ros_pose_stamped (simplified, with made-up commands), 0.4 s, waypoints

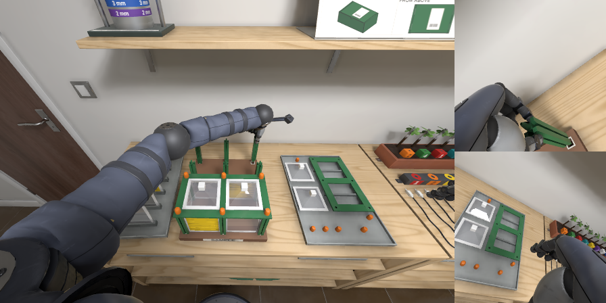R 421 -370 350, 0 0 -100, 100 0 0, 96, tips 15 -12 123, 21 106 124, 4 106 125, -13 107 122, -28 104 102. L 741 84 194, 2 1 -100, -95 -30 -2, 7, tips 16 -30 124, 16 -60 125, 6 -45 63, -11 -43 56, -22 -42 51. Base. Head 18 44. Camera 128 26 693, 68 22 -70, 31 -95 0
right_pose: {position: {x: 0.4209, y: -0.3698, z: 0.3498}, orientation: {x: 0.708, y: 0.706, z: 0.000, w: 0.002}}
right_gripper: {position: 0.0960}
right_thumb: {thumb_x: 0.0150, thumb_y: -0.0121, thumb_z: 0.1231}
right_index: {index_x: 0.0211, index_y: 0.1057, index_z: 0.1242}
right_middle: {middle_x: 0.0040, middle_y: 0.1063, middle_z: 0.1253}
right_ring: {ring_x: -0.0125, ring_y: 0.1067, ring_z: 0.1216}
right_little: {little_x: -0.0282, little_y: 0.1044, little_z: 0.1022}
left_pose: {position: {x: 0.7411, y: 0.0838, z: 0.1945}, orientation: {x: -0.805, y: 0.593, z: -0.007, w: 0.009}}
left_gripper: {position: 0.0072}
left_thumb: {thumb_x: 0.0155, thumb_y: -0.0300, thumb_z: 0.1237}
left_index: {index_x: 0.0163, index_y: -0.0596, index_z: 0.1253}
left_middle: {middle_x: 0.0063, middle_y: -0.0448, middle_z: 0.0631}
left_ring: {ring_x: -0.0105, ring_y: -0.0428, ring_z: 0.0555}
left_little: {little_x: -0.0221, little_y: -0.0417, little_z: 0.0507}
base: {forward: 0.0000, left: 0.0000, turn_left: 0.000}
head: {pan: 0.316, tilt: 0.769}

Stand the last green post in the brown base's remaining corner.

right_pose: {position: {x: 0.4207, y: -0.3702, z: 0.3498}, orientation: {x: 0.708, y: 0.706, z: 0.000, w: 0.002}}
right_thumb: {thumb_x: 0.0149, thumb_y: -0.0120, thumb_z: 0.1231}
right_ring: {ring_x: -0.0126, ring_y: 0.1067, ring_z: 0.1216}
right_little: {little_x: -0.0282, little_y: 0.1043, little_z: 0.1022}
left_pose: {position: {x: 0.7442, y: 0.0852, z: 0.1835}, orientation: {x: -0.813, y: 0.583, z: -0.001, w: 0.002}}
left_gripper: {position: 0.0000}
left_thumb: {thumb_x: 0.0193, thumb_y: -0.0623, thumb_z: 0.1095}
left_index: {index_x: 0.0219, index_y: -0.0279, index_z: 0.1087}
left_middle: {middle_x: 0.0062, middle_y: -0.0443, middle_z: 0.0633}
left_ring: {ring_x: -0.0108, ring_y: -0.0430, ring_z: 0.0552}
left_little: {little_x: -0.0217, little_y: -0.0417, little_z: 0.0507}
base: {forward: 0.0000, left: 0.0000, turn_left: -0.001}
head: {pan: 0.314, tilt: 0.769}
